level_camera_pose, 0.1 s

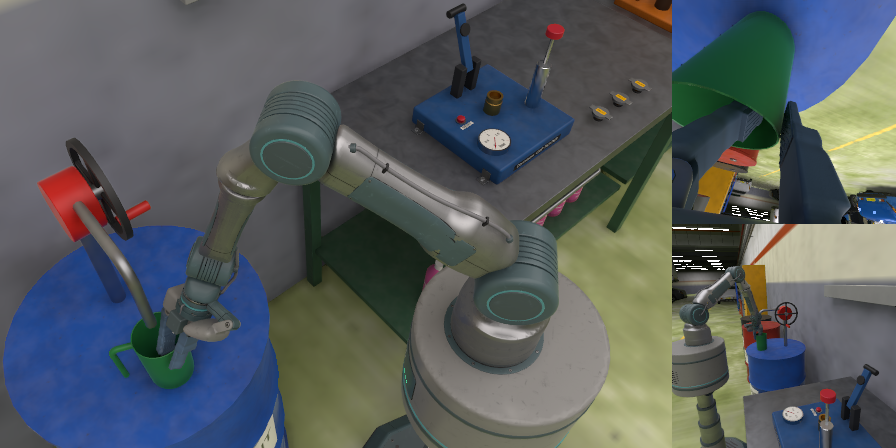R -304 1123 561, -37 87 -34, 72 3 -70, 22. Camera 1242, 1 78 63, 100 -1 0
R424781390463587466572503430022

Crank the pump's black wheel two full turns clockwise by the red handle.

R425779391
